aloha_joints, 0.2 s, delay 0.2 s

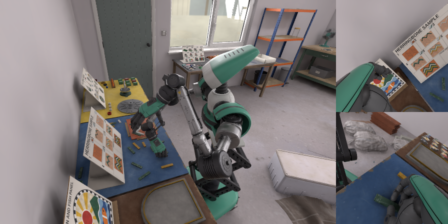R joints 78 8 -89 73 109 -74 -62, 382 110 2, -17 -12 -98, -56 83 0, 3, tips 18 33 107, 18 59 108, 6 43 66, -9 40 59, -21 40 53. L joints 93 64 -35 112 74 -115 44, 445 318 404, 0 0 -100, -98 -19 0, 96, tips 15 12 123, 21 -106 124, 4 -106 125, -13 -107 122, -28 -104 102. Torso joints 225. Base. Camera 383 881 837, -2 -84 -55, -100 1 3
[1.628, 1.124, -0.609, 1.954, 1.293, -2.006, 0.770, 1.00, 0.015, 0.012, 0.123, 0.021, -0.106, 0.124, 0.004, -0.106, 0.125, -0.013, -0.107, 0.122, -0.028, -0.104, 0.102, 1.365, 0.133, -1.545, 1.270, 1.907, -1.293, -1.078, 0.03, 0.018, 0.033, 0.107, 0.018, 0.059, 0.108, 0.006, 0.043, 0.066, -0.009, 0.040, 0.059, -0.021, 0.040, 0.053, 0.225, 0.000, 0.000, 0.000]

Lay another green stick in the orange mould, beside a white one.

[1.629, 1.123, -0.609, 1.955, 1.292, -2.007, 0.771, 1.00, 0.015, 0.012, 0.123, 0.021, -0.106, 0.124, 0.004, -0.106, 0.125, -0.013, -0.107, 0.122, -0.028, -0.104, 0.102, 1.387, 0.166, -1.525, 1.319, 1.912, -1.299, -1.031, 0.00, 0.018, 0.038, 0.104, 0.019, 0.053, 0.106, 0.006, 0.044, 0.063, -0.010, 0.042, 0.056, -0.021, 0.041, 0.052, 0.225, 0.000, 0.000, 0.000]
